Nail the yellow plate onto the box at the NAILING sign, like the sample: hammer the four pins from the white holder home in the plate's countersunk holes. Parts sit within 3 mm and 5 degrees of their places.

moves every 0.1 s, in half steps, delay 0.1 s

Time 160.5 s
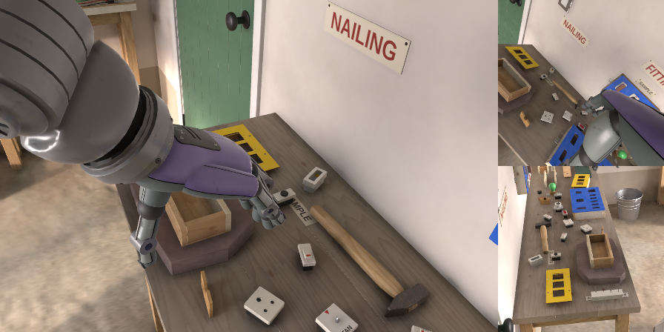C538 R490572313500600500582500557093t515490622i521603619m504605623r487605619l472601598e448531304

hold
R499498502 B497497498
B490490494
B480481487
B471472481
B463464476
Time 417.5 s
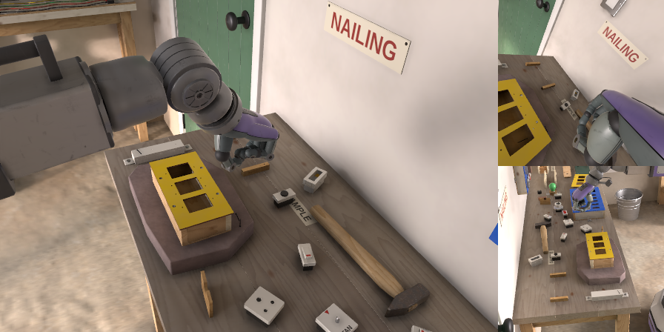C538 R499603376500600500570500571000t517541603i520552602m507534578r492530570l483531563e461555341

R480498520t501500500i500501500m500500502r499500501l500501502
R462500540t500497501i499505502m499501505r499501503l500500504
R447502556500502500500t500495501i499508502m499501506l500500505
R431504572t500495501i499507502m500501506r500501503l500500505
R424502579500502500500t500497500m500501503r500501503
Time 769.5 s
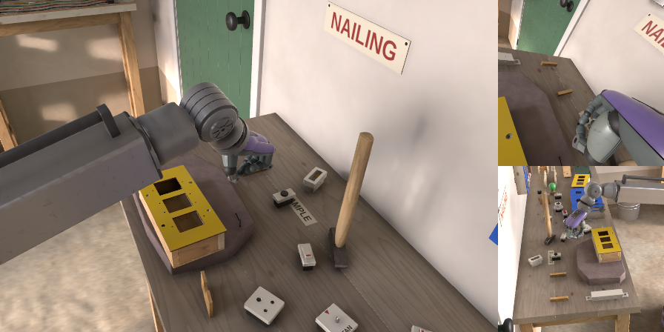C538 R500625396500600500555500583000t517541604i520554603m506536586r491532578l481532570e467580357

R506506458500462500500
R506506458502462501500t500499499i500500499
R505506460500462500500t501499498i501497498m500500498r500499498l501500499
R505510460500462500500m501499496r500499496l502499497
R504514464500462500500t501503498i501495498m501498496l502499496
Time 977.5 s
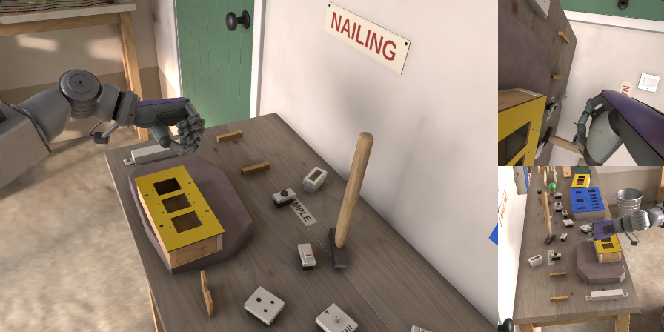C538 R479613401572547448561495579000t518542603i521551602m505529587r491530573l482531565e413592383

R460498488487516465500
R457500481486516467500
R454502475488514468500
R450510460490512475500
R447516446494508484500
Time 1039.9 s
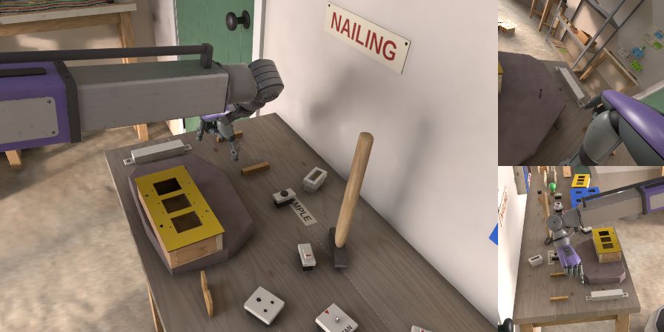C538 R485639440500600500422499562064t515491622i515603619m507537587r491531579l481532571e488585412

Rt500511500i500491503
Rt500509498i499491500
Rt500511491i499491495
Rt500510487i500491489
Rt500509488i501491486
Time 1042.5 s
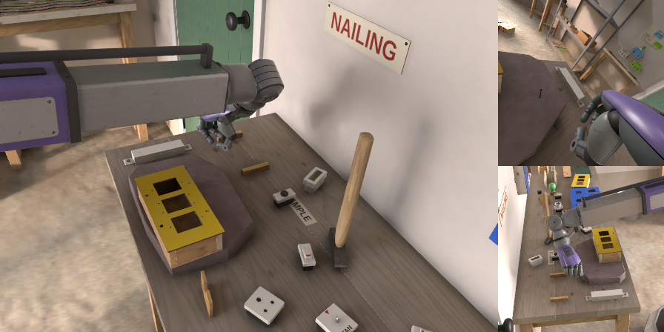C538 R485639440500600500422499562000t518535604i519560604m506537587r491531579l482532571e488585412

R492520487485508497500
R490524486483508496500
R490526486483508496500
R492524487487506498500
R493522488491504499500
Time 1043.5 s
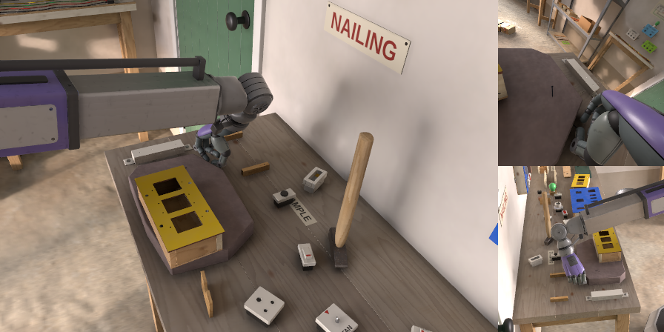C538 R482650436502599484426512567000t518535604i519560604m506537587r491531579l482532571e484592414

R498506496
hold
hold
hold
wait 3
R499502497
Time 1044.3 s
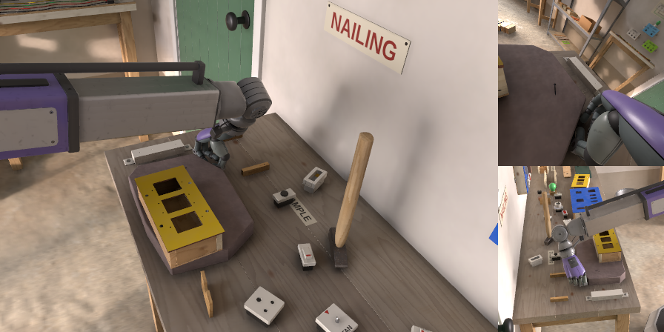C538 R482652435502599484426512567000t518535604i519560604m506537587r491531579l482532571e483594414

R499504497
R499506497
R498504499
R498502499
R499502497
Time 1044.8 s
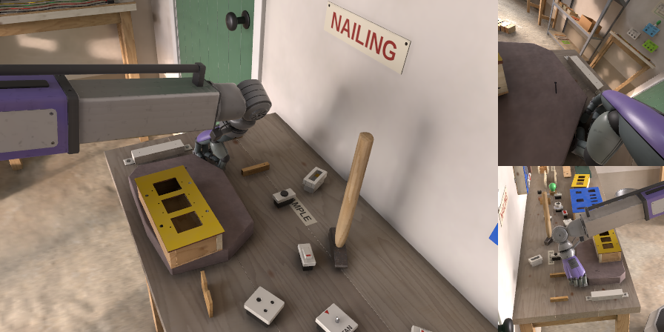C538 R482653435502599484426512567000t518535604i519559603m506537587r491531579l482532571e483595414

hold
Ri499502502
hold
hold
hold
hold
Ri499503503
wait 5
Ri499504503
hold
hold
Rt500502500i500501501
Rt500503498i500498499m500499499r500500498l500500499
Rt501506497i501494497m500498496r500499496l501499497
Rt501509495i502491495l502499496
Ri501493497m500498496r500499496l502499496
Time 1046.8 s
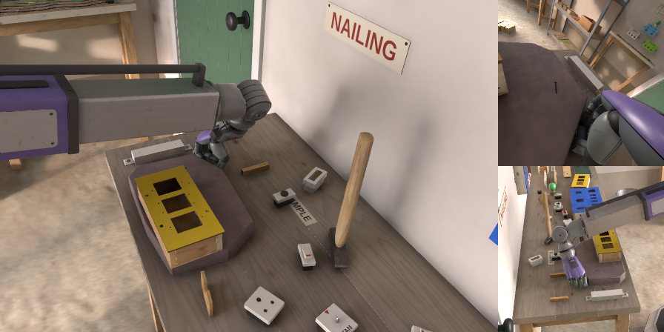C538 R482653435502599484426512567000t518538603i519557603m506536586r491531577l482532570e483595414

R499500497t499497502i499504502m500501503r500500502l500501502
R499502497i499505503m500501503l500501502
hold
R499504497t500497503m500501501l500501502
Ri499503503
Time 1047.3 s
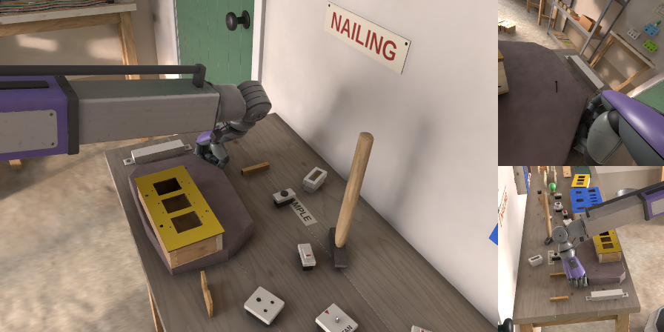C538 R482653435502599484426512567000t517539602i520556602m506536586r492531578l482532569e483596414

Rt500498502
Ri499504503
Rt501498503l500500501
Ri499505504
Rt501497503
R498504499i498506504
hold
Rt500499502i499501502
R499504497t500503501i500497500
Rt500504501
hold
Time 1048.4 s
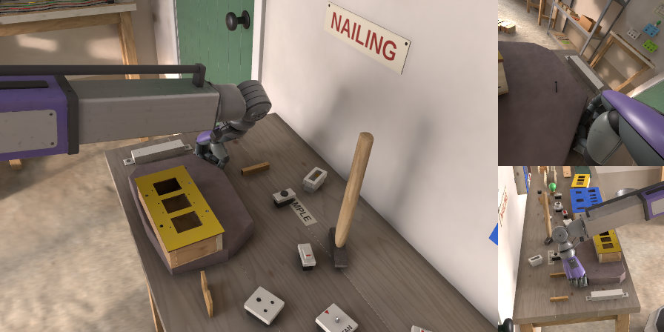C538 R482653435502599484426512567000t517539604i519555603m506536586r492531578l482532570e483595414

hold
hold
Rt500497501
Rt501500499i501497498m500499499r500500498l501500499
Rt501503498i501495497m500498496r500499496l501499496
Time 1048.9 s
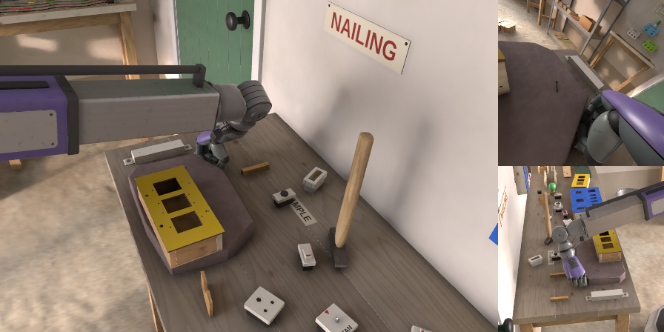C538 R482653435502599484427512567000t517541603i520554603m506536586r492531578l482532570e484595413

Rt501505498i501494497l502499496
Ri501495497m500498496r500499496l502499496
Rm500498496r500499496l502500496
Rt501505498i501495497m500498496r500499496l501499496
R498504499m500499496r500499496l501499496
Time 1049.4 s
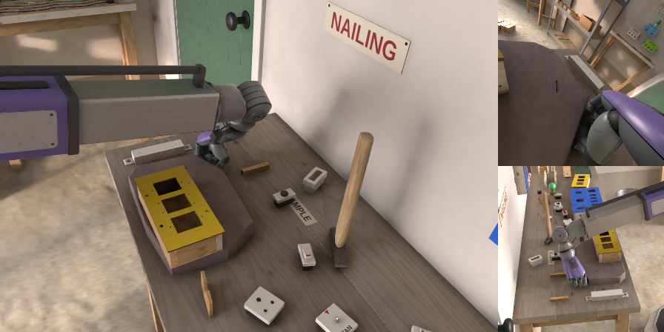C538 R482653435502599484427512567000t518541602i521552602m506534581r492530574l483531565e483596414

Rm500499496r500499496l500499496
Rm500499496r500499496
Rm500499496r500499496l500500498
Rm500499496r500499496l500501498
Rr500500496
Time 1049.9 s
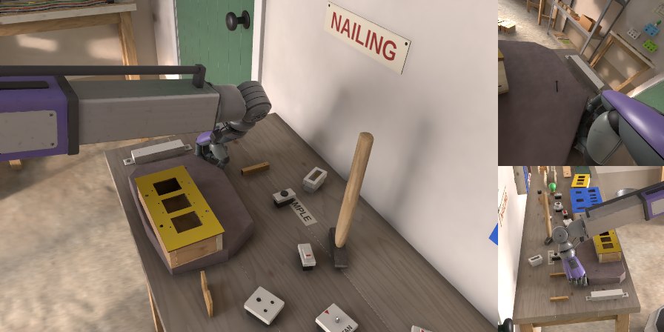C538 R482654435502599484427512567000t518541602i520551602m507532575r492528568l483530559e483596414

Rm500500497l500501499
hold
Rm500501498r500501498
Rr500501498
Rm500501499r500501498
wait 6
R499500497
R499502497
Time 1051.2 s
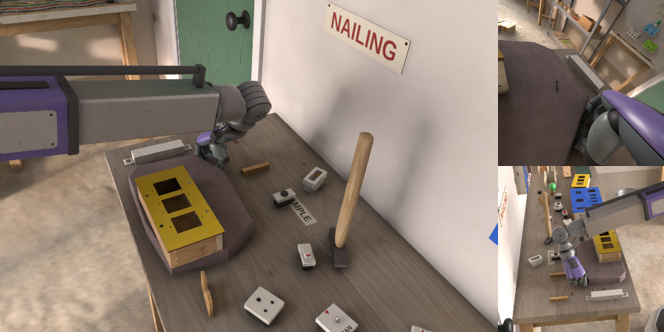C538 R482654435502599484427512567000t518541602i520551602m507533570r492529564l483531557e483596414

hold
R498500499
hold
hold
Rt501506498
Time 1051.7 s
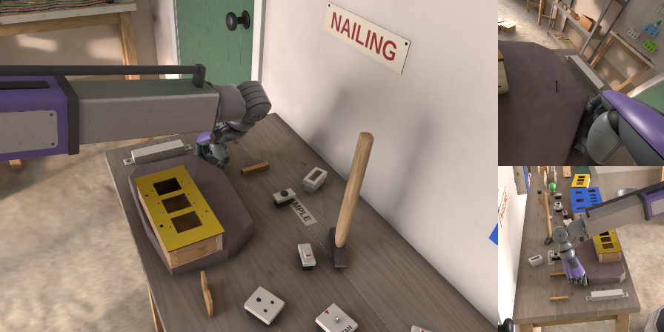C538 R482653435502599484427512567000t518541602i520551602m507533570r492529564l483531557e483596414

hold
hold
R502500501500502500500
R504498505
R508498510
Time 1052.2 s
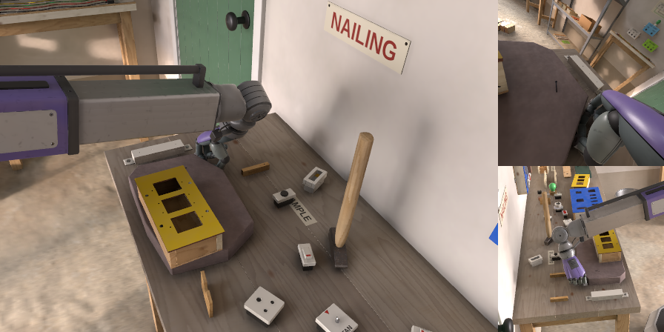C538 R482653435502599484427512567000t518541602i520552602m507533570r492529564l483531557e483596414

R511496512
R515496514t500503499i500497498
R515496517m500500502r499500500l501500503
R515496517t501504498i501496497m500500503
R513496516t501505497m500500502l501500502
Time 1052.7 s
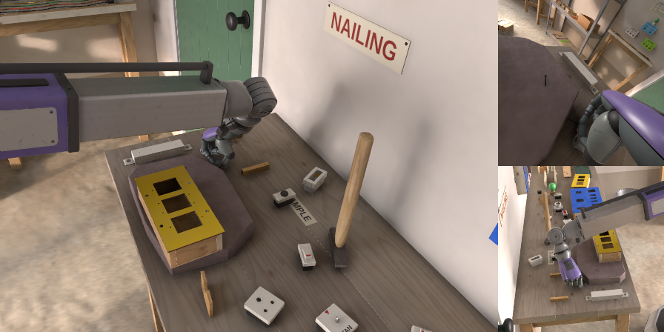C538 R485653439502599484427512567000t517541603i520552602m507532571r492529565l483531557e486595417

R513496513i501495497m501500500r500500498l501500500
R511498512m500500498
R506498506m500500498
Rr500500498
Rt500501500i500499499m500500499r500500498l500500499
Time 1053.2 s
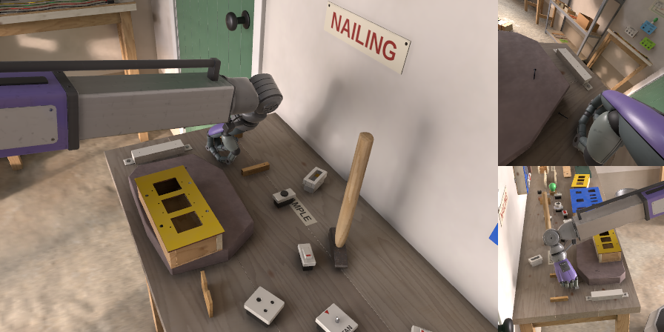C538 R488653443502599484427512567000t517541603i520551602m507532571r492529565l483531557e490595421

Rt501500500i500500499m500500502r499501500l500500502
Rt501500500m500501505r499501502l500500504
Rt500501500m500501506r499501503l501500506
Rt500501499m500501505r500500503l501500505
hold
Rm500500502
hold
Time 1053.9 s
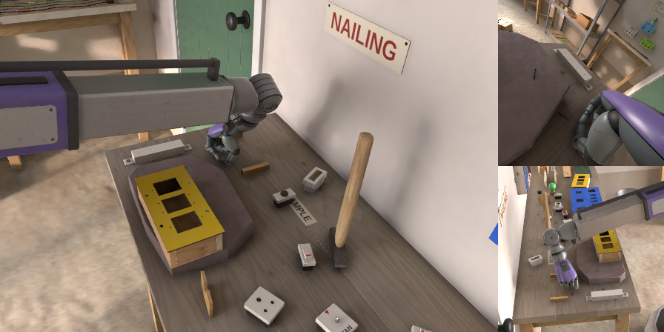C538 R488653443502599484427512567000t517540603i520553602m507533577r492529570l483531562e489595420

Rr499500500
R499496497501496498500t500501500m500500501l500500502
R499492497501492496500t500498501i500503501m500501503r500501503l500501505
R496488495502488494500t500496501i499507502r500502505l500501506
R491488489503490495500t500495502i499507502m499501503l500501505
R485492483502492497500t500497500m499502507r500501503l500501504
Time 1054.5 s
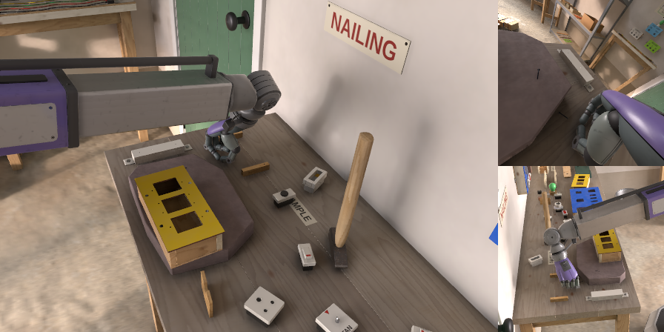C538 R488652442505599485424514563000t517538604i519557603m507534580r492531575l482531566e489594421

R481496478m499501503r500500502
R480498475m500501503l500501502
R480498475m500501502r500500501l500501502
R484500477
R488502482
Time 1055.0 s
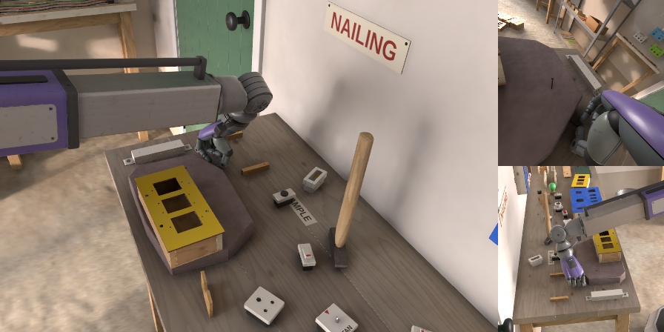C538 R483651437507599486422514561000t517536604i519560604m506536586r492531578l482533570e484593417

R493502488l500500501
hold
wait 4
R498500499
hold
hold
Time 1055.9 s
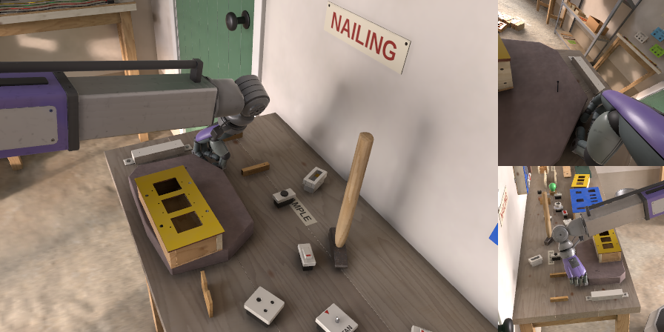C538 R482652436507599486422514561000t517536603i519560604m506536586r492532578l482532570e482594415

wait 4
R499502497
R499504497
R499506497
R499506497
hold
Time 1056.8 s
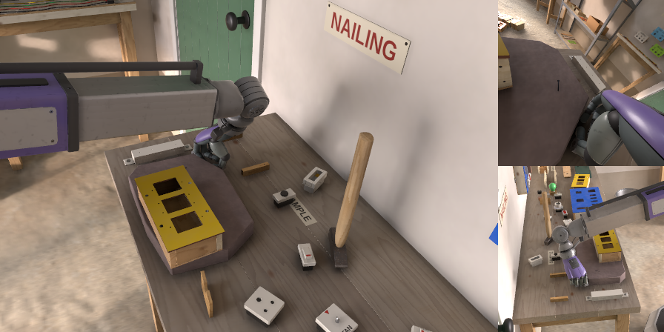C538 R482653436507599486422514561000t517536603i519560603m506536586r492532578l482532570e482594415

Ri499501502
hold
Ri499502503
hold
Ri499503503
R502502497i499503503
Ri499503504
Ri499504504
R501502498
hold
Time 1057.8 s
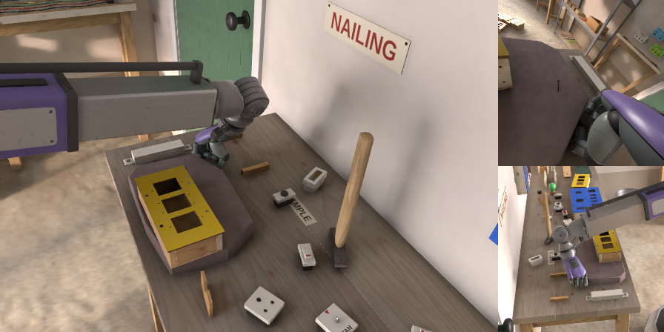C538 R482653436506599486422514562000t517536603i519559604m506536587r492532578l482532570e482594415

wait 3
Ri498504503
hold
hold
R501502498t500501500i500500501
Rt500503499i500497499m500500499r500499499l501500499
Rt501506498i501494497m500498496r500499496l501499497
Rt501508497i502492496l502499496
Rt500499501i500501501m500501502r500500501l500500502
R499500497t499497501m500501503l500501502
Rm500502503
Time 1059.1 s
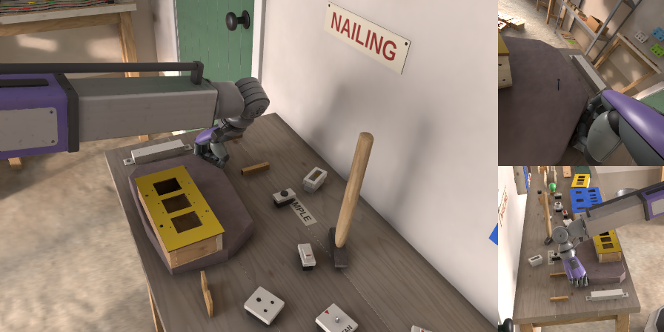C538 R482653436507599486422514561000t518541602i520554602m506535584r492531576l482531568e482595415

R499502497t500499501i499503501l500501501
Rl500500501
Ri499504502
Rt500499501
R498502499i499504503
hold
Ri498505503
hold
Rt500501501i499501502
Rt500504501i500497501
Ri500497500
hold
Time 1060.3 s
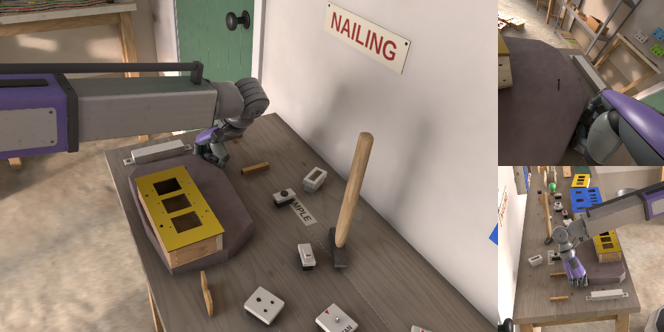C538 R482653436507599486422514561000t517540604i519555603m506537587r492531578l482532570e482595415

hold
hold
Rt500502501
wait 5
Rt501498500
Rt501500499i501498499m500499499r500500499l501500500
Rt501502498i501495497m500498496r500499496l501499497
Rt501505498i501494497l502499496
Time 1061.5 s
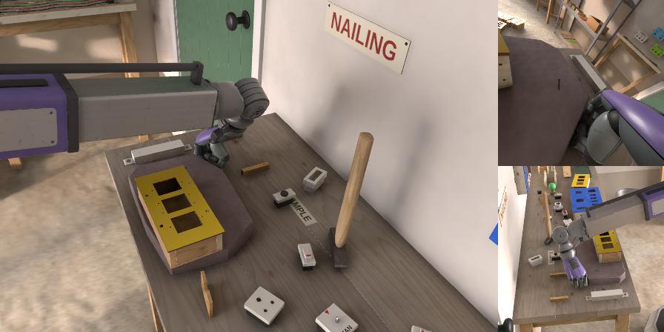C538 R482653436507599486422514562000t517541603i520553602m506536586r492531578l482532570e482595415

Rt501505498m500498496r500499496
R499502497t501505498m500498496r500499496l502500496
Rm500498496r500499496l501499496
Rt500503500i500498499m500499496r500499496l501499496
Rm500499496r500499496l500500497
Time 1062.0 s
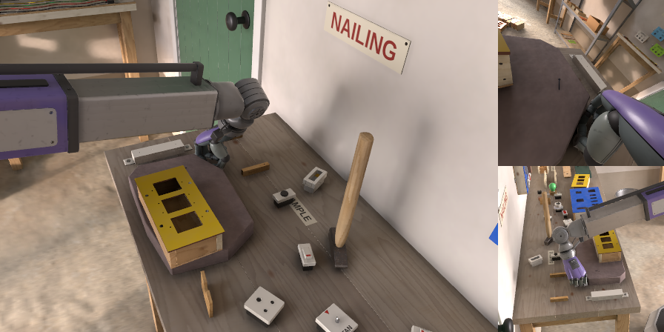C538 R482653436507599486422514562000t517542602i520551602m507533580r492529573l484531563e482595415

Rm500500497
R498504499t501503499r500500497l500501500
hold
Rr500501498
hold
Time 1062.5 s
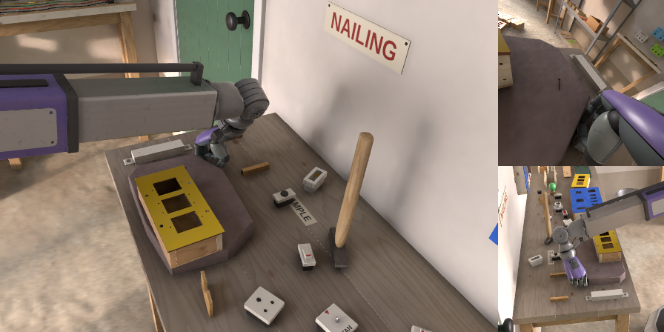C538 R482653436507599486422514562000t517542602i520552602m507533576r492529569l483531561e482595415

R499502497l500500502
hold
Rm500500501
hold
hold
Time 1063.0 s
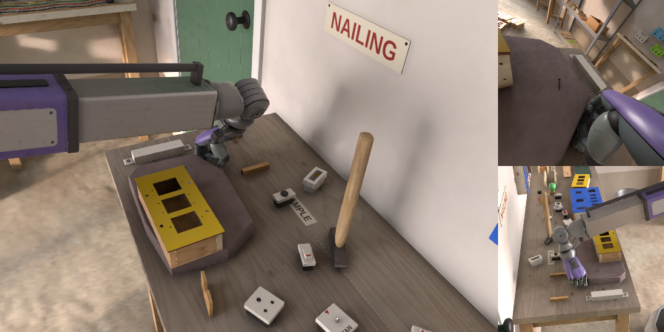C538 R482653436507599486422514562000t517542602i520552602m507533577r492530569l483531562e482595415

hold
R499498497m500501501r499500501l501500502
R499498497500498500500m500501502r499500502l501500503
Rm500501503
R500500500r500500501l500501503
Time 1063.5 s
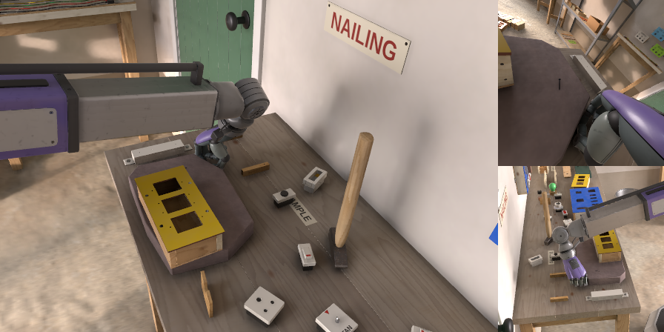C538 R482653435507599486422514561000t517542602i520552602m507534578r492530571l483531563e482595415

Rm500501502r500500501
hold
R499500497
Rm500500501
hold
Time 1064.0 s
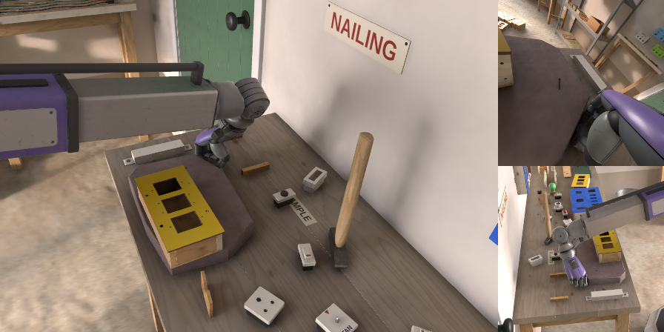C538 R482653436507599486422514561000t518542602i520552602m507534581r492530573l482531565e483595415

hold
R499498497
R499494497
R499492497
R498490499
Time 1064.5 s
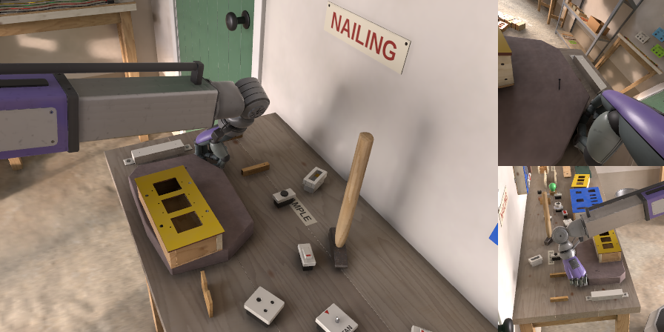C538 R482653436507599486422514561000t518542603i520552602m507534581r492530573l482531565e483595415

hold
hold
Ri501497498
Rt501505498i501496497m500500499r500500499
Rr500500498l501500500
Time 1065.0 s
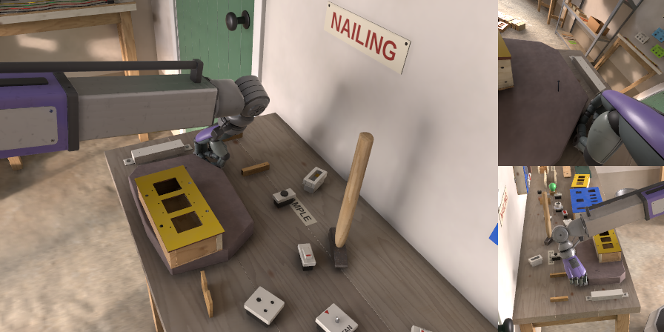C538 R482652436507599486422514561000t518541603i520552602m507534581r492530573l482531565e482594415

Rt501506497i501495497m500500498l501500499
Ri501495496r500500498
Rt501507496i500494496m500499498r500500497l501500499
Ri499494496l501500499
R501496496502500501500t501505497i498496497m500499496r500499496l501500497
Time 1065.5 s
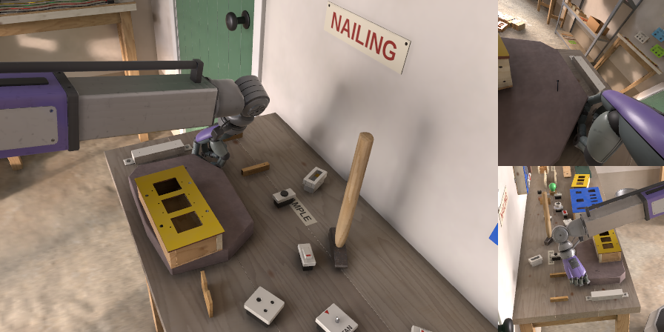C538 R482652436507599486422514561000t517543603i523551601m507534579r492530571l482531564e482594415

R499496494t501500500i498500500m500499496r500499496l501500496
Rl501500498
R498498499503500499500t500499500i500501500m500500499l501500500
R498496499504500501500t500497500i500504500m500501505r499500503l500500502
R499496497509500501500t500495501i499507502m499503509l500500506
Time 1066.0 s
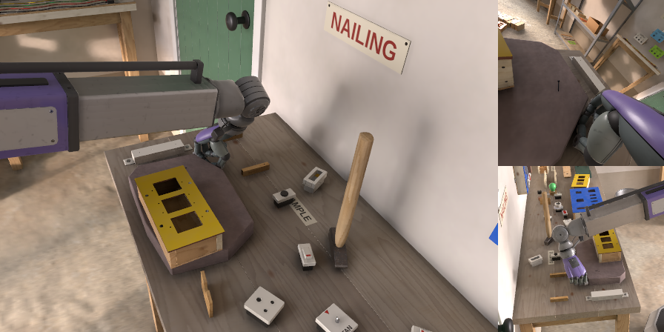C538 R482652436506599487422513561000t517541604i520553602m507533575r492529568l483531560e483594414

R499494497511500502500t500494502i499508502m499503509r499502509l499501509
R499496497508500503500t500496501m500502507
Rt500498500m500501503l500502505
Ri499500500m500501502r500501502
Rl501501502
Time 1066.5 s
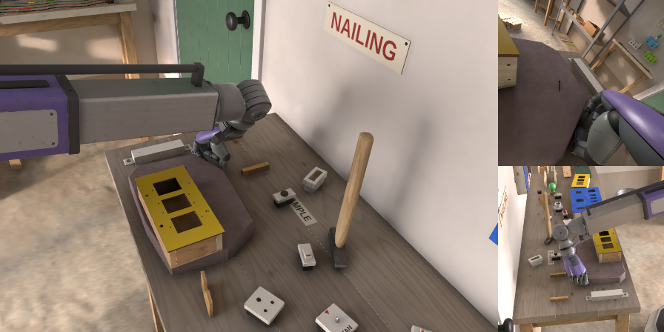C538 R482652436505600492422508562000t517535604i519561604m506536586r491531578l482532570e483594412

Rm500500501
hold
Rt500501500
hold
hold
hold
hold
R498498499
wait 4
R499502497
R499504497
R501504498
R500504500
R498504499
